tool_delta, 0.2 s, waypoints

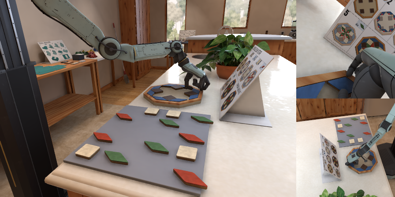R 258 356 1027, 0 100 0, 94 0 -33, 22, tips 22 28 129, 23 85 131, 8 53 80, -13 49 71. Base. Camera 1297, -1 36 93, 100 3 0

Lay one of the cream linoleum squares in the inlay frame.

R498499492500500499501t500500500i500501500m500500507r500499507 B500500500
